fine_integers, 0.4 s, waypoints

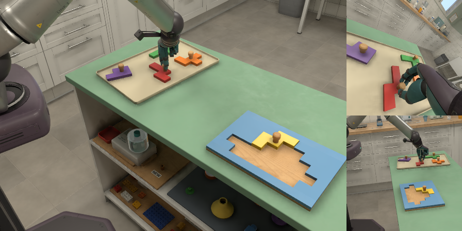R 615 162 44, 0 0 -100, 39 92 0, 16, tips 15 31 124, 24 62 126, 6 61 125, -10 40 65, -21 39 59. Base. Camera 88 -777 676, 39 67 -63, 85 -53 -4
61529,16183,4375,6311,30756,61,1551,1501,3074,12423,2362,6164,12551,635,6087,12534,-1017,4019,6469,-2118,3938,5851,0,0,0

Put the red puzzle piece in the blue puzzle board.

61515,16253,7729,6312,30758,59,52,1621,4162,12073,2270,5611,12330,633,5672,12332,-1014,4011,6037,-2036,4045,5502,-1,2,0
